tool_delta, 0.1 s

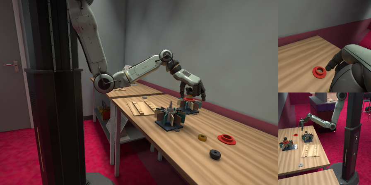R 305 183 705, 29 94 18, 73 -9 -68, 65, tips 20 -1 149, 20 114 150, 8 52 90, -13 48 79. Base. Camera 372, 1 24 97, 100 -6 0

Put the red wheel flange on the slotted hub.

R496528524502501497486t500511499i500490499m500501500r500500500 B500500500
